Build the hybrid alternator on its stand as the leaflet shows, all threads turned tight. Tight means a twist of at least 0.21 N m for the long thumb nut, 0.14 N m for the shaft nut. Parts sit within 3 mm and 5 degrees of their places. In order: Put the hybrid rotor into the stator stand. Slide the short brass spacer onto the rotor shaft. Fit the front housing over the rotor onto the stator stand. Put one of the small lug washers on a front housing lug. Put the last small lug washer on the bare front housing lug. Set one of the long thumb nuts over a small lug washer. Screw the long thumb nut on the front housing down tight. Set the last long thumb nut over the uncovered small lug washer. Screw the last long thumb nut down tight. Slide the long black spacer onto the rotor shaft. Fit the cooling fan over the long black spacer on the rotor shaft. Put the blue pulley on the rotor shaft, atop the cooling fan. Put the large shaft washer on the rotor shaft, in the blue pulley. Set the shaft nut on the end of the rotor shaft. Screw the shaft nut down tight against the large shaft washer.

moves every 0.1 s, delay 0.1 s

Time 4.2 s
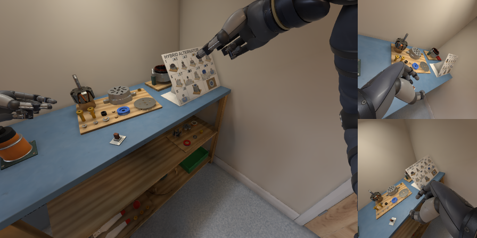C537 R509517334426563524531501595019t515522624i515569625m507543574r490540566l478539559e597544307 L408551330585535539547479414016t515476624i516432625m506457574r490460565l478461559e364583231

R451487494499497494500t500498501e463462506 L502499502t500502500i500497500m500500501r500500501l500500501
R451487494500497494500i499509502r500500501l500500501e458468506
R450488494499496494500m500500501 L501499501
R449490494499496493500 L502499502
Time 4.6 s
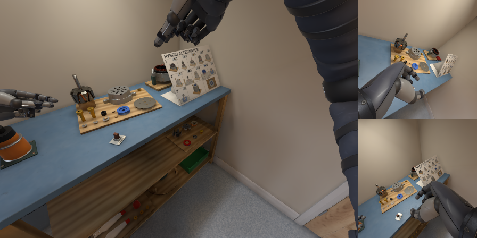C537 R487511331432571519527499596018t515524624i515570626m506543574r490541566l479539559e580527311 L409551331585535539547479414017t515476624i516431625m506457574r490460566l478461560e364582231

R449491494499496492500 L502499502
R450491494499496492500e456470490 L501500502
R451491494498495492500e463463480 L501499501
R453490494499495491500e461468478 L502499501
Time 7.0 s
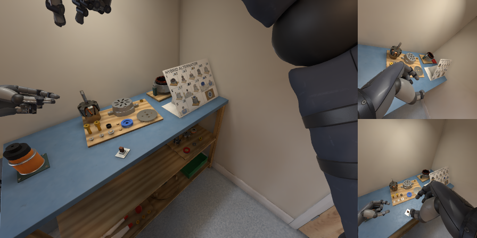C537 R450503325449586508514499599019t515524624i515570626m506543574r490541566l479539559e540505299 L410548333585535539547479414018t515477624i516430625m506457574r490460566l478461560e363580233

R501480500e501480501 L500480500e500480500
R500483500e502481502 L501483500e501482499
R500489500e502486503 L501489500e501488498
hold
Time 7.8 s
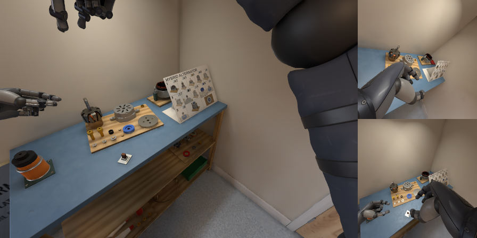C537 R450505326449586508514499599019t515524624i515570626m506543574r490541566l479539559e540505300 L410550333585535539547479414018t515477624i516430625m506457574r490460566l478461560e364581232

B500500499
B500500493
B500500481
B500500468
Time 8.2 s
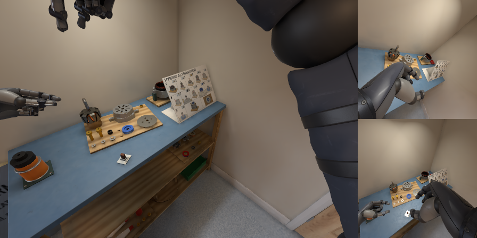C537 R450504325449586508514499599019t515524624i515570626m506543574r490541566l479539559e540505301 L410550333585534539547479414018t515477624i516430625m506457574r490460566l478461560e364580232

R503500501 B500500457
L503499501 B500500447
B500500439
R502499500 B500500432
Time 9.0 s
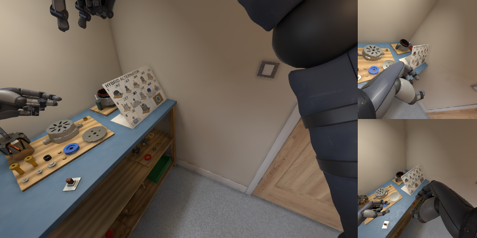C537 R450504326449586508514499599019t515524624i515570626m506543574r490541566l479539559e538505301 L411550333585535539547479414018t515477624i516430625m506457574r490460566l478461560e363580229

B500500430
B500500437
B500500444
L499500499 B500500453
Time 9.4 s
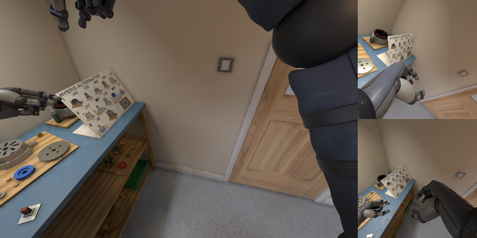C537 R450504326449586508514499599019t515524624i515570626m506543574r490541566l479539559e539505301 L411550333585535539547479414018t515477624i516430625m506457574r490460566l478461560e363580230

R499500499 B500500464
L499500499 B500500476
R498500499 B500500488
L498499498 B502500498
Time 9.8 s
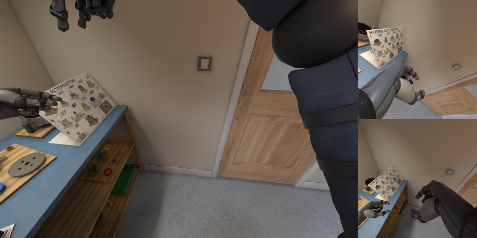C537 R450504326449586508514499599019t515524624i515570626m506543574r490541566l479539559e540505300 L410550333585535539547479415018t515477624i516430625m506457574r490460566l478461560e363580232

B508500504
L499500500 B516500508
B524500512
B532500515
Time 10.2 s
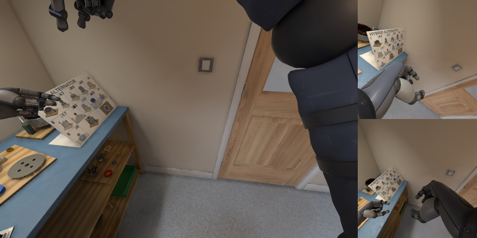C537 R450504325449586509514498599019t515524624i515570626m506543574r490541566l479539559e541505300 L410550333585534539547479414018t515477624i516430625m506457574r490460566l478461560e364580233

B539501518
B545501521
R498500500 B551501522
B556501524
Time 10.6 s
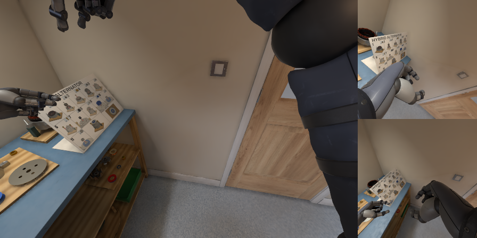C537 R450504326449586508514499599019t515524624i515570626m506543574r490541566l479539559e541505297 L410550333585535539547479414018t515477624i516430625m506457574r490460566l478461560e364580231

B560502527
L499501501 B564502529
B567502529
B569502530
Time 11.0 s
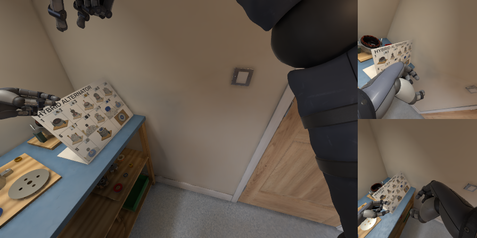C537 R450504325449586508514499599019t515524624i515570626m506543574r490541566l479539559e541505296 L410550332585535539547479414018t515477624i516430625m506457574r490460566l478461560e364580230

B569502531
B569502530
B568502530
B567502529
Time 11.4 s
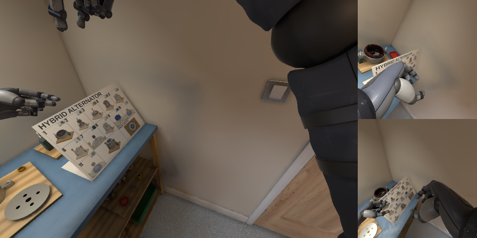C537 R450504325449586508514499599019t515524624i515570626m506543574r490541566l479539559e541505296 L410550332585535539547479414018t515477624i516430625m506457574r490460566l478461560e364580230

B564502528
B560502526
B555501524
B550501521
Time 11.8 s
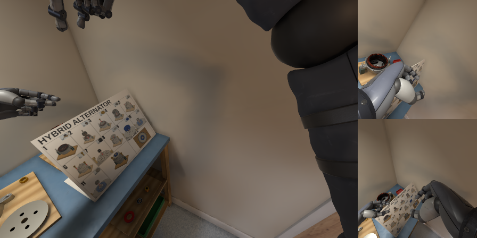C537 R450505325449586508514499599019t515524624i515570626m506543574r490541566l479539559e541505296 L410550332585535539547479415018t515477624i516430625m506457574r490460566l478461560e364580230

R501499498 B544501520
L501499499 B537501517
L501499499 B530501513
B523501509
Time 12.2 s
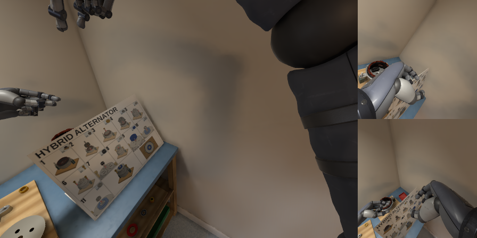C537 R449505325449586508514499599019t515524624i515570626m506543574r490541566l479539559e541505298 L410550333585535539547479415018t515477624i516430625m506457574r490460566l478461560e364580231

B515500505
B507500502
B501500504
B499500510
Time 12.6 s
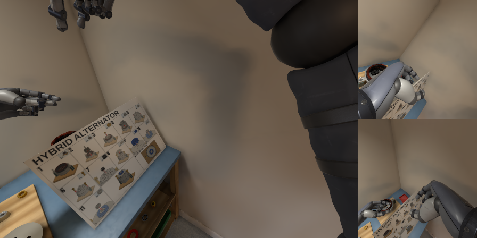C537 R450505325449586508514499599019t515524624i515570626m506543574r490541566l479539559e540505299 L410550333585535539547479415018t515477624i516430625m506457574r490460566l478461560e364580232

B499500518
B500500525
L498501500 B500500532
B500500538
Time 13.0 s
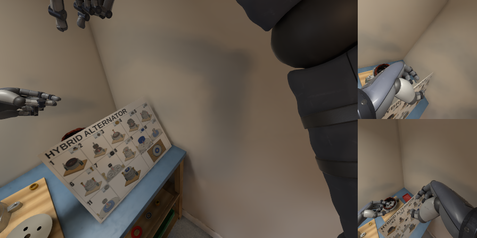C537 R450504325449586508514499599019t515524624i515570626m506543574r490541566l479539559e541505300 L410550333585535539547479414018t515477624i516430625m506457574r490460566l478461560e364580234

B500500544
B500500550
R499500498 B500500556
L499500500 B500500561
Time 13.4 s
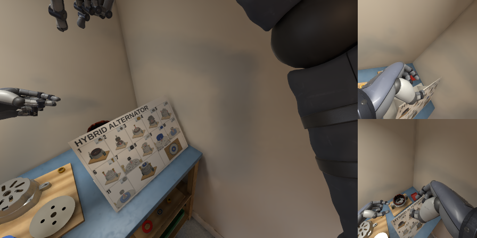C537 R449504325449586508514499599019t515524624i515570626m506543574r490541566l479539559e542505299 L410550333585535539547479414018t515477624i516430625m506457574r490460566l478461560e364581235

B500500565
B500500569
R500499499501499500500 B500500573
B500500576
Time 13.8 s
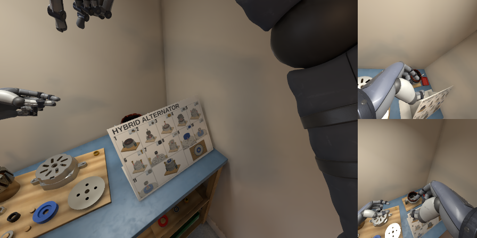C537 R449505325449586508514499599019t515524624i515570626m506543574r490541566l479539559e542505299 L410550332585535539547479414018t515477624i516430625m506457574r490460566l478461560e364580236

R500500499500500500500 L500500499 B500500579
L500500499 B500500581
B500500582
B500500582
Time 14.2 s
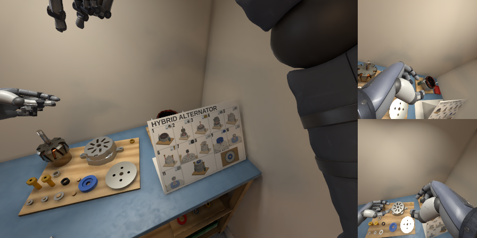C537 R449505325449586508513498599019t515524624i515570626m506543574r490541566l479539559e543505299 L410550332585535539547479414018t515477624i516430625m506457574r490460566l478461560e364581236

B500500581
B500500580
B500500579
B500500577
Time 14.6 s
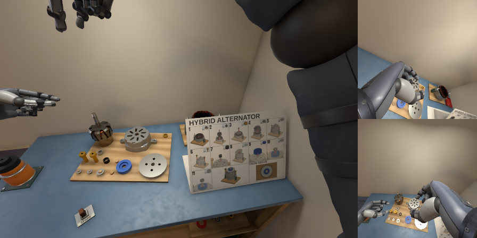C537 R449505325449586508513498599019t515524624i515570626m506543574r490541566l479539559e543505299 L410550332585535539547479414018t515477624i516430625m506457574r490460566l478461560e364581236

B500500574
R501499500 B499500570
B499500566
B500501561
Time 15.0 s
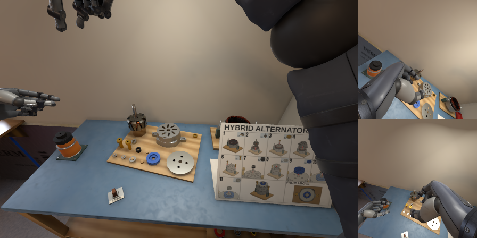C537 R449504325449586508513498599019t515524624i515570626m506543574r490541566l479539559e542505299 L410550332585534539547479414018t515477624i516430625m506457574r490460566l478461560e364581236

B500500555
L501500501 B500500549
B500500544
R502500500 B500500538
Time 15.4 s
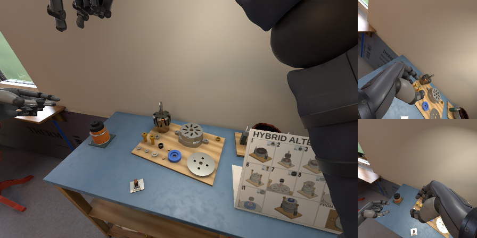C537 R449504325449586508513498599019t515524624i515570626m506543574r490541566l479539559e542505299 L410550332585534539547479414018t515477624i516430625m506457574r490460566l478461560e364581234

B500500530
L502499500 B500500523
L502500501 B500500516
R502500501 L502500501 B500500509
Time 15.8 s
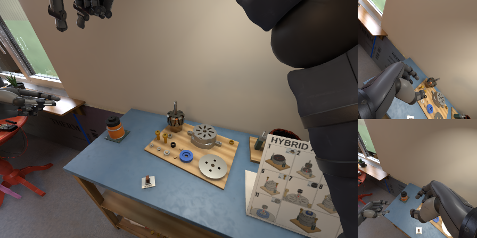C537 R449504325449586508513498599019t515524624i515570626m506543574r490541566l479539559e541505300 L410550333585534539547479414018t515477624i516430625m506457574r490460566l478461560e364580233

hold
hold
hold
hold
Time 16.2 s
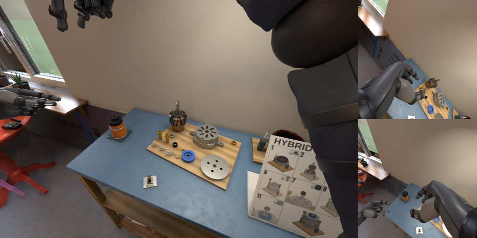C537 R450504325449586508513498599019t515524624i515570626m506543574r490541566l479539559e540505300 L410550333585535539547479414018t515477624i516430625m506457574r490460566l478461560e364580232

hold
R496506508e500500500 L501504508
R493513518500499499500e499501500 L504508518501500501500
R494522529e500508506 L509513529501501502500
R497529537499499499500e501516513 L515518535501501503500
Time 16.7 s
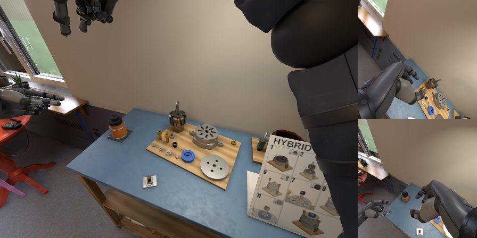C537 R448507329450586508513498599019t515523624i515570626m506543574r490541566l479539559e540505301 L411552337585535539547480414018t515477624i516430625m506457574r490460566l478461560e364581236

R503532540499499498500 L521521538501501503500
R508533539500499498500 L524522537502501503500
R511533537500498498500 L526521534502500503500
R512533536 L527520532501500502500
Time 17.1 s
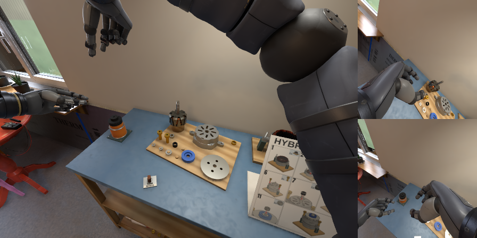C537 R448521345452588506511499599019t515524624i515570626m506543574r490541566l479539559e542513306 L419561352585538537546483413018t515477624i516430625m506457574r490460566l478461560e370587250

R514532536500499499500 L528520531501501502500
R515533535500499498500e512519511 L528521532502501503500
R517533535500499498500e511518510 L529521531502500503500
R518532534500499498500e511519509 L530521530501500503500
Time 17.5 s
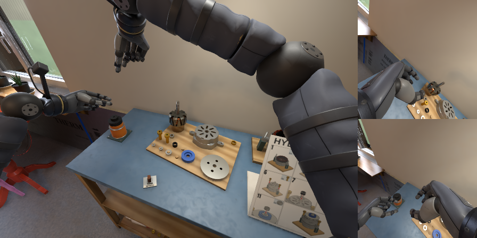C537 R454536362455589505509499600019t515524624i515570626m506543574r490541566l479539559e547523313 L431570367584541537545487412018t515477624i516430625m506457574r490460566l478461560e379592263

R520532534500499498500e511520508 L530520529501500502500
R521532534500499498500e510520507 L530519529502501502500
R522532533500499498500e509520507 L531520528502501502500
R522531533500499498500e508519506 L532519527501500503500
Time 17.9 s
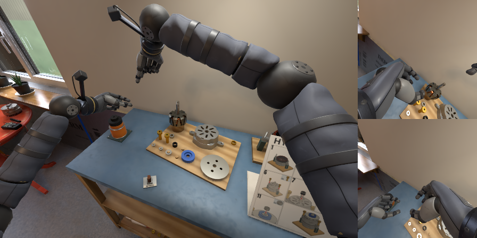C537 R462550377457590504507499600019t515524624i515570626m506543574r490541566l479539559e551532317 L444579381583543537544490411018t515477624i516430625m506457574r490460566l478461560e389596275

R524531532500499498500e508519505 L532519526501500503500
R525531531500498498500e506522505 L533518526502501503500
R526531531500498498500 L533518525
R527530530500499498500 L533517524501500502500
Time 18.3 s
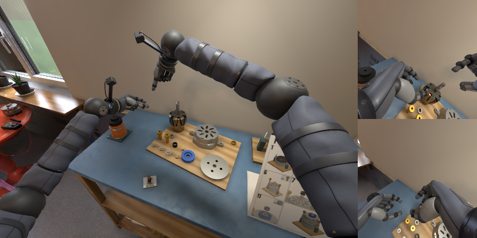C537 R473565392460592502504499600019t515524624i515570626m506543574r490541566l479539559e554541319 L458588393581546536543494410018t515477624i516430625m506457574r490460566l478461560e402598285

R529529528500499498500 L534516522501500503500
R531528527500499498500 L535515520502501503500
R532526523500499498500 L533512516502501503500
R530522519500499498500 L530509512
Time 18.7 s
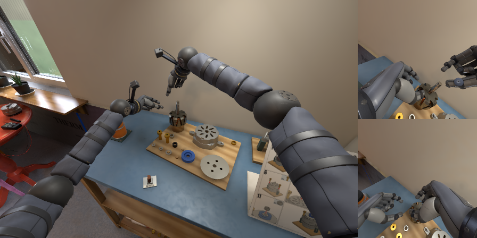C537 R486578405463593501502500600019t515524624i515570626m506543574r490541566l479539559e556549320 L473596403580548536542497409018t515477624i516430625m506457574r490460566l478461560e416597292

R524514512500499498500 L522506507501500502500
R516508506 L514502503
R507503502 L506500500
hold
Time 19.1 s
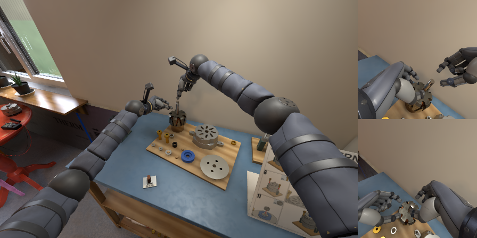C537 R496585411466594500500500600019t515524624i515570626m506543574r490541566l479539559e558553320 L483599407579550536542500409018t515477624i516430625m506457574r490460566l478461560e424596296

hold
R500500500
hold
hold
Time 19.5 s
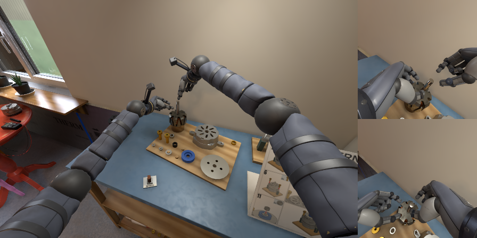C537 R497586411466594500501500600019t515524624i515570626m506543574r490541566l479539559e558553320 L484599407579550536542500409018t515477624i516430625m506457574r490460566l478461560e425596296

R500505501500502500500 L505503504500502500500
R500510503500504500500 L510506508500504500500
R500515503500505500500 L513509510500504500500
R499517503500504500500 L513510510500504500500
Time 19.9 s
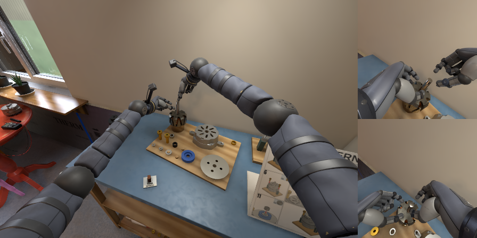C537 R497589412466594501505500600019t515524624i515570626m506543574r490541566l479539559e558554321 L487601409580550533538500408018t515477624i516430625m506457574r490460566l478461560e427594297

R498516502 L512511507
R496516500 L510511504
R496515500e498504500 L508510502
R497512500 L506509502
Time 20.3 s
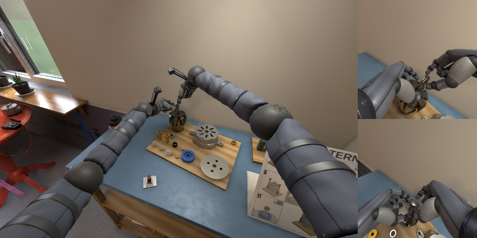C537 R496596413466594502507500600019t515524624i515570626m506543574r490541566l479539559e556558321 L492606412581550531535500407018t515477624i516430625m506457574r490460566l478461560e433592299

R499506500 L504505502
hold
hold
hold
hold
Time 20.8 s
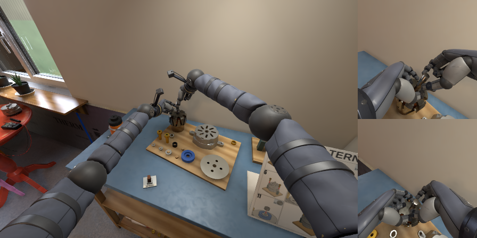C537 R495599413466594502507500600019t515524624i515570626m506543574r490541566l479539559e556558321 L493607413581550531536500407018t515477624i516430625m506457574r490460566l478461560e436592300

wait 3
Rt500506500i500494500 L499500499t500496500i499503500
hold
Ri500494500
Rt500505500i500493500 Lt500497500i500504500
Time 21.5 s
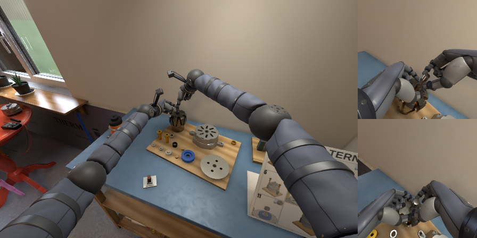C537 R495599413466594502507500600013t515527624i515567626m506543574r490541566l479539559e556558321 L493607413581550531536500407015t515474624i515432625m506457574r490460566l478461560e435592300

Rt500504500i500493500 Lt500497500
Rt500504500i501493500 Li500504500
Rt500504500i500498499 Lt500497500i500504500
Rt500507498i501489497m500500499 Lt499497500i500504500
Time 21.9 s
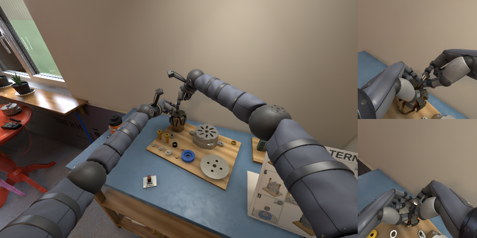C537 R495599413466594502507500600006t515532625i515561626m506543574r490541566l479539559e556558321 L493607413581550531536500407010t515471624i515435625m506457574r490460566l478461560e435592300

Rt502522492i504476490m500500497r500500497l500500498 Lt500497500i501504500
Rt504534484i508464481l501500497 Lt500497500i501504500
Rt504536482i508462478m500500497r500500497 Lt500502500i500504500
R500500499t505537481i509461477m500500497r500500497l501501497 Lt501494498i501507498r500500499l501500499
